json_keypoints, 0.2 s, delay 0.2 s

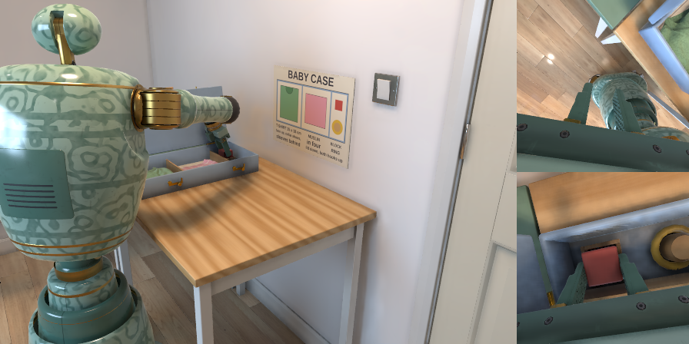R 687 -298 47, 24 -27 -93, -76 -65 -1, 44. L 364 183 161, 9 -10 -99, -29 -95 7, 30. Base. Camera -946 -601 592, 93 9 -36, 10 -100 0
{"right": {"points": [658.7, -266.0, 158.9, 711.8, -276.9, 47.1, 663.0, -318.9, 46.5]}, "left": {"points": [352.5, 194.9, 279.4, 356.1, 158.8, 162.3, 370.9, 206.9, 158.8]}, "base": [0.0, 0.0, 0.000]}

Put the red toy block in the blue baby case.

{"right": {"points": [658.7, -266.1, 156.6, 710.0, -278.5, 44.8, 664.8, -317.4, 44.3]}, "left": {"points": [352.4, 194.9, 279.5, 356.0, 158.8, 162.3, 370.8, 206.9, 158.8]}, "base": [0.1, 0.0, 0.000]}
